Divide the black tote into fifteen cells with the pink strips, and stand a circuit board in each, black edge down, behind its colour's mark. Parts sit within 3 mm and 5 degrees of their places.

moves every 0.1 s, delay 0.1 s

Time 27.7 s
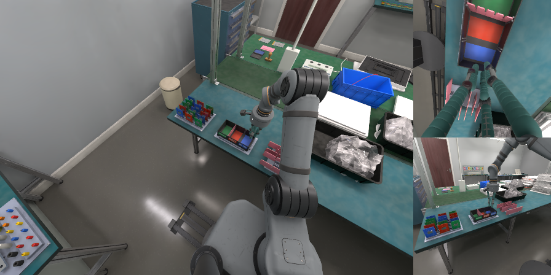C558 R567684371499600500463500593017e563566332

R531501482500520500500
R531500482499520500500
R531501482499519499500
R531501482500519499500
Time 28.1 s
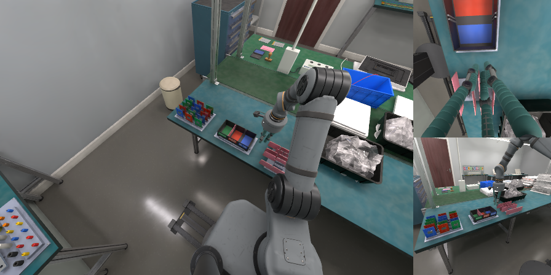C558 R582684362499600500496500600017e574563327

R530501482500519500500
R530500482499520500500
R531501482499520500500
R531501483500519500500
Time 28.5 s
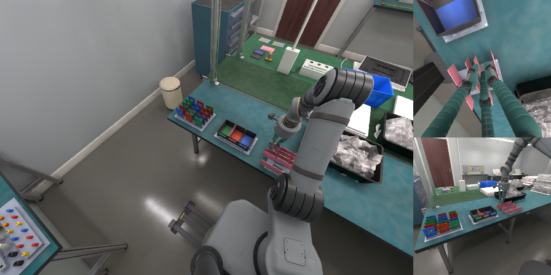C558 R594684355499600500522501598017e581562324

R531501483500519500500
R530502482500519500500
R526504485500516500500
R520506489499513500500
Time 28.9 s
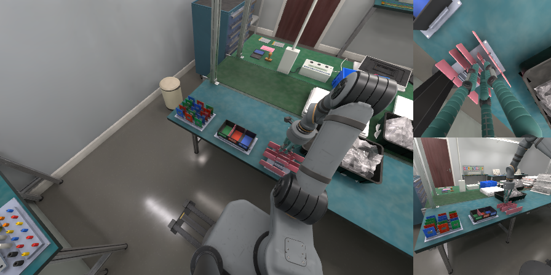C558 R607685348499600500548500588017e590562320

R511505494499507499500
hold
hold
R499499500500500500500
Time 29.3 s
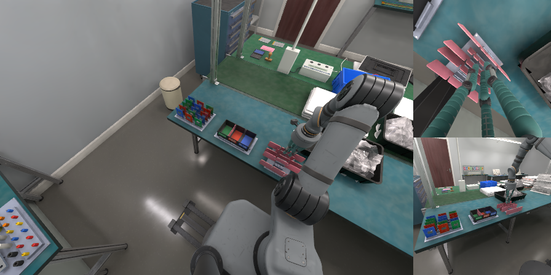C558 R611687346500600499556501583017e594563319

hold
hold
hold
R500507500
R500514500500501500500
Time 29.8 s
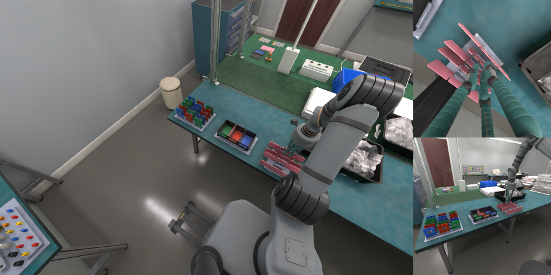C558 R611688346499600499556501583017e594564320

R500515501
R500512500
R500509500
R500505500
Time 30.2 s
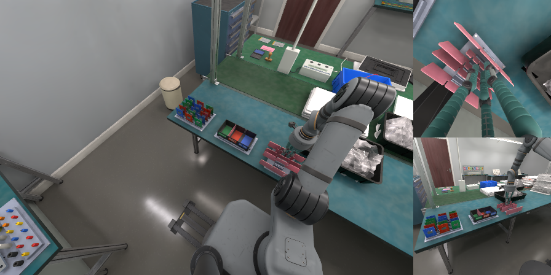C558 R611693346499600499557501582017e595567322

R500502500
hold
hold
R500500500500500500483
hold
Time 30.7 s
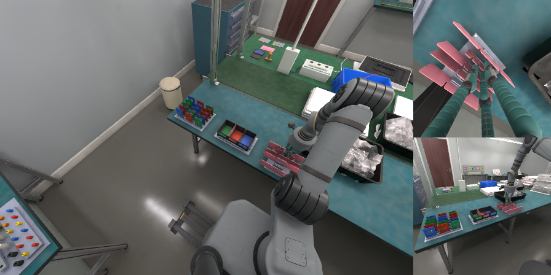C558 R611694346499600499557501582017e596568322

hold
hold
hold
hold
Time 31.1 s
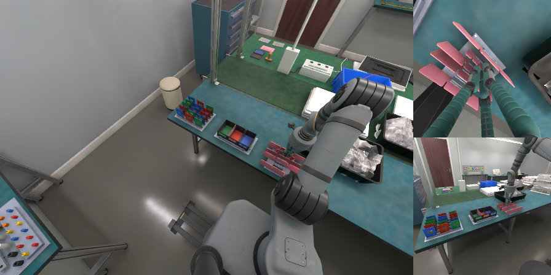C558 R611694346499600499557501582008e596568322

hold
hold
R500486500
R499470500
R496459501500497500500
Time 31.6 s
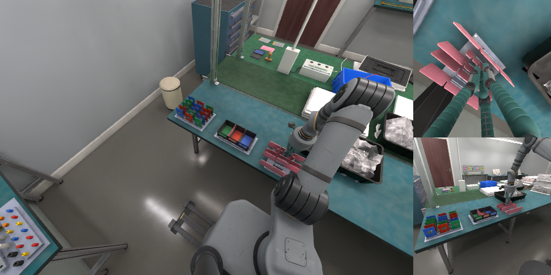C558 R610692346499600499557501582007e595566321

R491458504500493500500
R484472509499487500500
R478488512499483500500
R476498514500481500500
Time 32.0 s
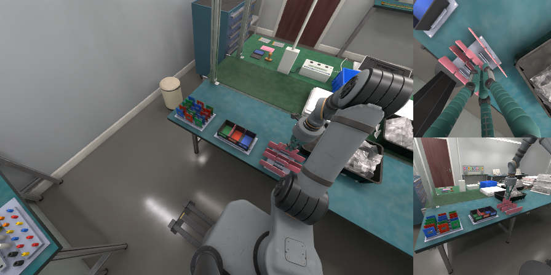C558 R607676348500600500548500588007e588557315

R476500515500480500500
R476500514500480500500
R475500513500481501500
R475500513500481501500
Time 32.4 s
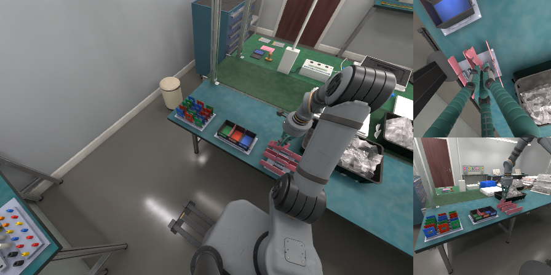C558 R595675354500600499517501599007e580557319

R476500514501480500500
R476500514501480500500
R476501513500481500500
R476501513500481500500
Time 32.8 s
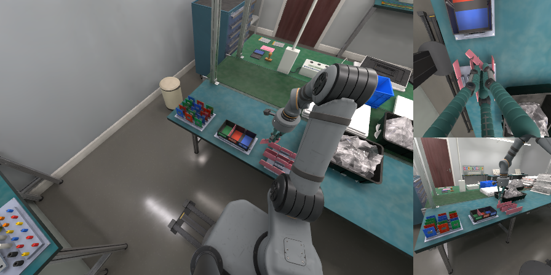C558 R586675359500600500491500600007e575557321

R476500513500481501500
R476499514500481501500
R476500514500481500500
R476500514501481500500
